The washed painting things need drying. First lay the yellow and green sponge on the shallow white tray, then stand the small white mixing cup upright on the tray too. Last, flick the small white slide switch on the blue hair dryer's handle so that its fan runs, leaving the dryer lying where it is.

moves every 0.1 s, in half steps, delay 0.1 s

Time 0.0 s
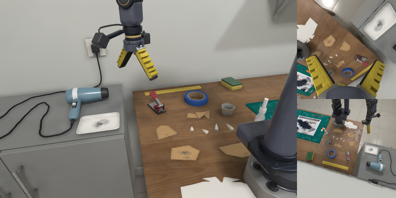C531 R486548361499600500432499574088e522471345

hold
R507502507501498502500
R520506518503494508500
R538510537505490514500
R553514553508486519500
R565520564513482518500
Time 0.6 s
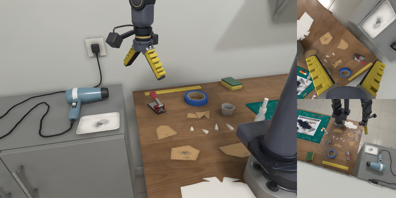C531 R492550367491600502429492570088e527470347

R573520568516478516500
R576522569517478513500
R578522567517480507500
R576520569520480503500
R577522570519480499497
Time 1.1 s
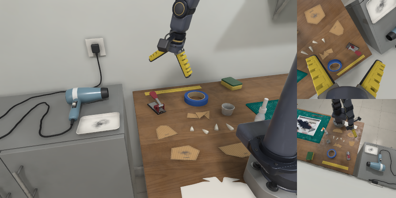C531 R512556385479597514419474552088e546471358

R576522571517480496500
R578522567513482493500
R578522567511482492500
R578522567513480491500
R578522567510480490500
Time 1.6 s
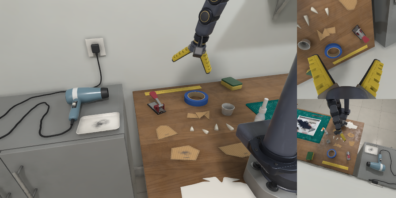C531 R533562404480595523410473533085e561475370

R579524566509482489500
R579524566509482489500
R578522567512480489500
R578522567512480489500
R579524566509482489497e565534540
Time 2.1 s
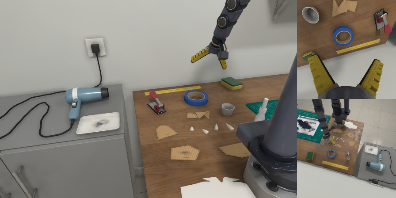C531 R555568422485595529403481513085e576481382

R578524565507482490500
R579526566507480490500
R579526566506480491500
R578526567505480494500
R578530565505480494500
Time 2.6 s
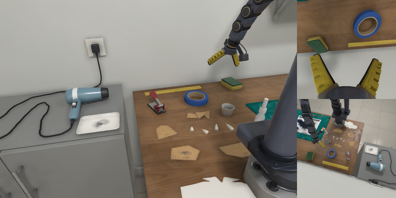C531 R577575440488594531401489495083e595492392

R580532563505480494497
R582538560504480495497e518554532
R581542558503482498500e503550545
R575544557504482499500e500552552
R566548554507484500500e500558552
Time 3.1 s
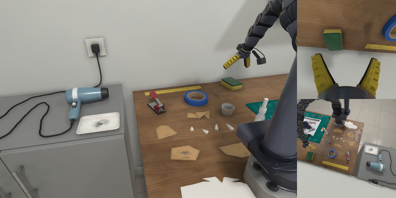C531 R600585455485594532403493477080e604508399

R546544541506488501500
R524538527506492501500
R507524513
hold
hold
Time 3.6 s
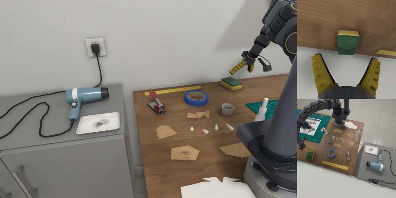C531 R609595462482592533406493468080e604520408

R498500501
hold
R498500501
R496508505
R493520510500500500497
R490538517
R486554525498498501497
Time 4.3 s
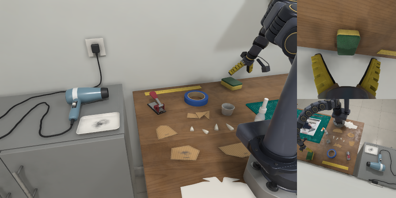C531 R608597464482592534406493468078e602524411

R484556526
R487552524
R490544517
R492532513501500502473
R496520508
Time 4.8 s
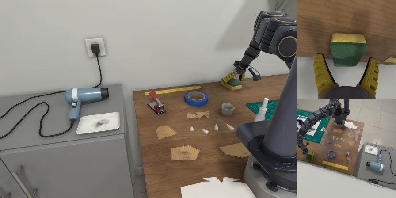C531 R604610470480592533406492467077e598536417

hold
R497502500
hold
hold
R498498501
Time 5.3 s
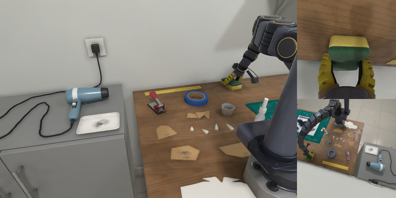C531 R604612471480592533406491467053e598538418

R497484500
R494468499
R487448495
R476438487
R473446487
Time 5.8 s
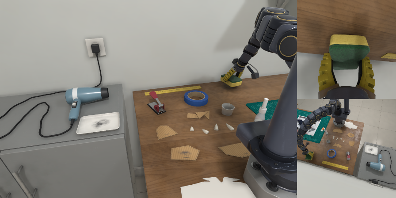C531 R602604470480592533406492467053e598532416

R479466488
R490484493
R495494496
hold
hold
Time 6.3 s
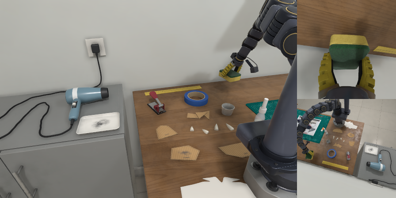C531 R598598468480592533406492467053e597523413

R490486497
R477470489497500500500
R453460475
R429460460496502498500
R411464451494502499500
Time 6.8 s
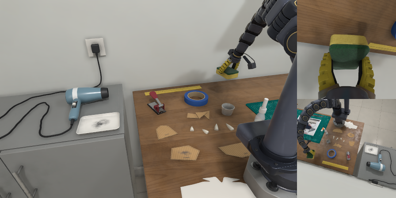C531 R591591464481593532406492468053e596517411

R407470449494502499500
R404476445494502499500
R403482444494504499500
R405486443494504499500
R406488444494504499500
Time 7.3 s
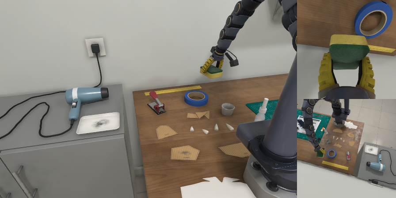C531 R562584448484595528405492471053e580500404

R406488444494504499500
R406488444496504498500
R404488445
R403492444496502498500
R403492444497504500500
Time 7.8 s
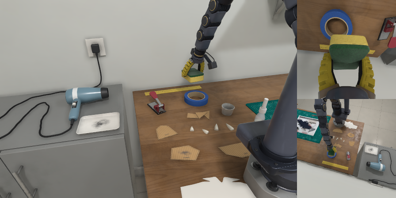C531 R536581433486596525404493474053e555493396

R403492447
R403492447500504500500
R403492447e417496449
R404492445500502500500e423498447
R404494445500504500500e422502443
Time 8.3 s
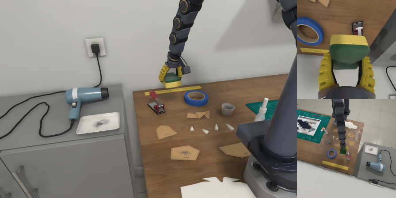C531 R512579420487596525403493477053e536492385

R403494447502504499500e423506440
R403496447503502500500
R404498445503504500500
R403498447503504500500
R403500447504504502500
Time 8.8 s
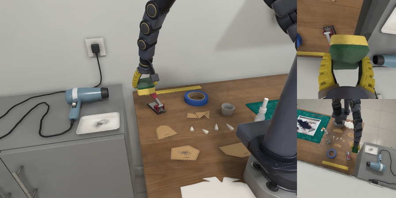C531 R485578405488595528402494481053e515494369

R403500447
R403502447504502502500
R400504446505502504500
R403508447505504504500
R403512447505504504500
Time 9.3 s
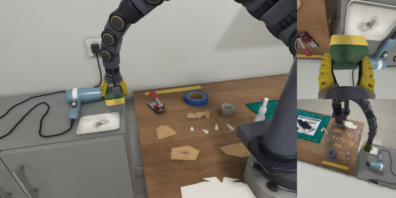C531 R459578390487594532402493483053e501502356

R408522447504502502500
R420530457504502502500
R445532471
R470532485502500503500
R488520497
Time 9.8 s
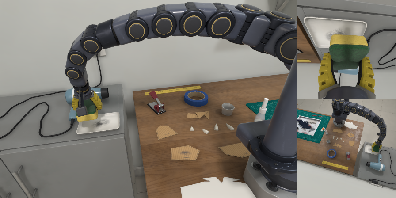C531 R438586379486592536402491485053e489521355

R497506500
hold
hold
R500516500493500497500
R498532501488500497500
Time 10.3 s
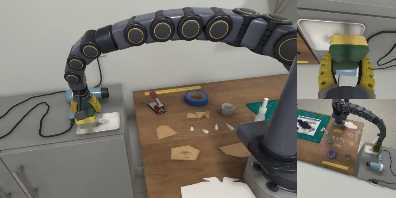C531 R438587379486592536402491485053e489522355

R496544505485498496500
R494546509488498497500
R497532510498498501500
R500520507510500503500
R500508503514500502500
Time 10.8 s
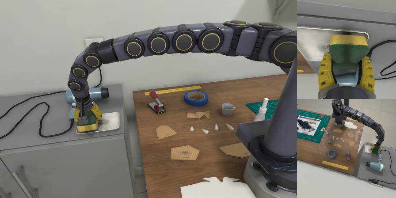C531 R437597381487595530402491485053e488531359

R500506497513500501514
R500502497508500501500
hold
hold
hold
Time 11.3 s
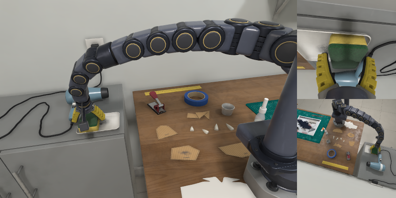C531 R437598381486592536402492484068e487531357

hold
R500484500
R503462500
R518442504496508505500
R537432508491516511500
R556442514486522515500
R569460517486526518500
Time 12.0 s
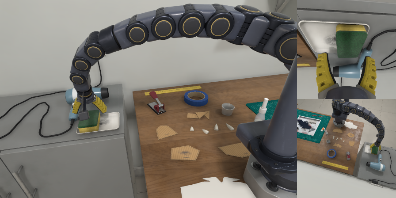C531 R441587381484593534401487490068e491519356

R574472518486530518500
R576478517484532516500
R579484515486532515500e534442500
R579488515488532514500
R580494512488532511500
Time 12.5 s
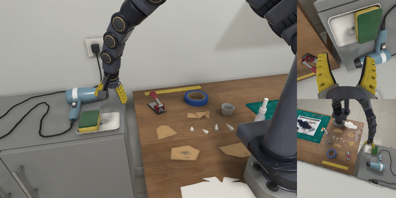C531 R463579386476594526407471522068e504497353

R582494515488532511500
R584496514489532508500
R582498515490534507500
R580498516490536507500
R583502517489536505500
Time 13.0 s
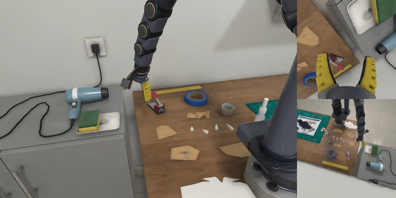C531 R483578390475594523419466549068e515491359

R583500517491534504500
R585502516491534504500
R583504517491536504500
R585504516491536504500
R582502518492536506500
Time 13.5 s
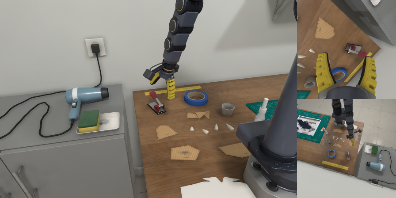C531 R506578394477595522442469575068e531487367

R583504517492536506500
R583506517492536503500
R583506517492536503500
R582508515492534506500
R583508517492534506500
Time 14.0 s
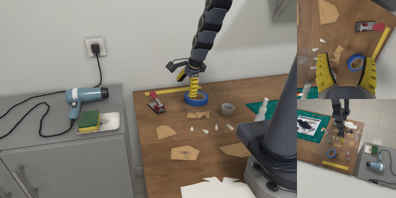C531 R531580399480595522475473593068e554486377

R582508518489534505500
R580510516486534505500
R579512517486534508500
R577514519486534508500
R578518516485532510500
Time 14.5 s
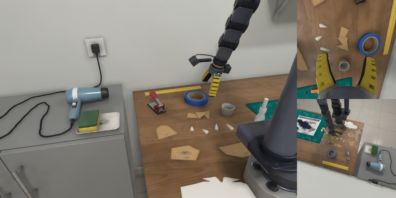C531 R551582403480596518504482598068e570488383

R575522515487530512500
R572528515488530514500
R564534513488526514500
R543536509490518510500
R522532504493510505500
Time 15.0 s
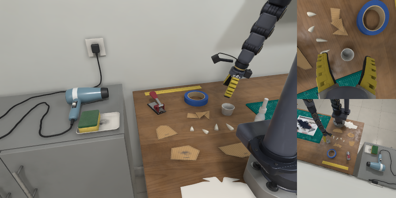C531 R571589407473595513533497594068e593495389

R510518503
hold
hold
hold
R500514500
R500532503
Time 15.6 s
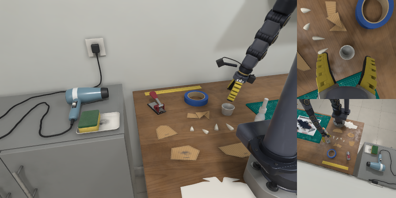C531 R574593408472595511537500593068e598499391

R501550504
R503560505
R502560503501500502500
R501550502
R500538500
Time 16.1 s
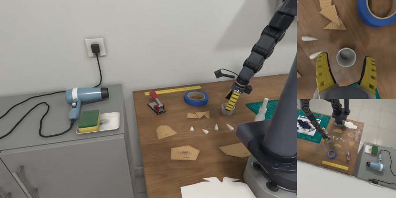C531 R575606409471595511537500593068e603513396

R499526498500500500468
R499514498
R500506500
R500502500
hold
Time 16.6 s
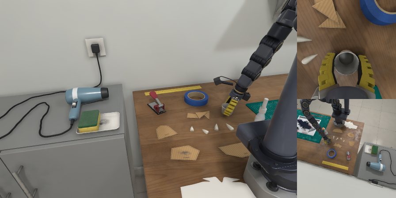C531 R575613409471595512537500593044e604520398

hold
hold
hold
R500482500
R497460500
R485440496
